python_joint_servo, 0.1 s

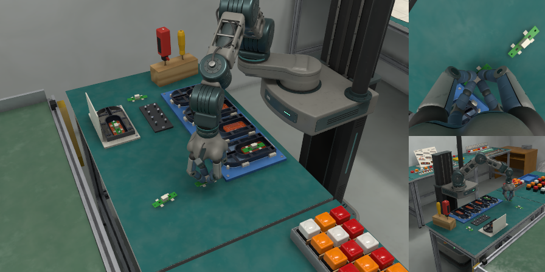R joints 42 -84 44 81 0 54 128, 532 194 854, 1 0 -100, 6 -100 0, 8, tips 0 -14 156, 17 0 157, 0 14 156, -15 0 157. Torso joints 581. Base. Camera 936 941 1675, -37 -69 -62, -88 47 -1
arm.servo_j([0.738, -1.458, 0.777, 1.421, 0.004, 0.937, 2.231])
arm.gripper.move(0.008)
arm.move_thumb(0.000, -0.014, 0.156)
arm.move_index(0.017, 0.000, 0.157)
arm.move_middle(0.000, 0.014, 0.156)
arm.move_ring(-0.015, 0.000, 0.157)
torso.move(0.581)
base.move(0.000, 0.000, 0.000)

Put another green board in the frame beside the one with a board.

arm.servo_j([0.819, -1.540, 0.683, 1.533, 0.003, 0.921, 2.242])
arm.gripper.move(0.000)
arm.move_thumb(0.000, -0.008, 0.153)
arm.move_index(0.003, 0.000, 0.150)
arm.move_middle(0.000, 0.004, 0.151)
arm.move_ring(-0.001, 0.000, 0.150)
